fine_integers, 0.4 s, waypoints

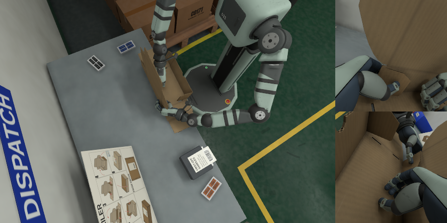R 480 29 15, 0 0 -100, 44 90 0, 17, tips 13 25 104, 18 55 105, 4 54 105, -10 55 102. L 535 129 44, -4 -97 -25, -100 5 -1, 7, tips 13 -36 101, 13 -56 104, 3 -56 105, -11 -56 103. Base. Camera 691 459 977, -16 -26 -95, -89 45 3
47956,2930,1456,7027,30606,26,1727,1280,2463,10379,1762,5462,10483,353,5438,10483,-1022,5497,10224,53507,12936,4417,13519,-14297,10557,723,1256,-3607,10104,1314,-5598,10412,306,-5584,10473,-1113,-5568,10255,0,0,0

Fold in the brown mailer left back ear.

47875,2628,308,7070,30610,-156,2706,992,1985,10455,1853,6424,10731,381,5455,10585,-1020,5503,10221,53164,14392,4117,13555,-14279,10530,3278,1265,-1580,10342,1464,-6393,10432,390,-6239,10441,-1017,-6227,10108,-4,8,1
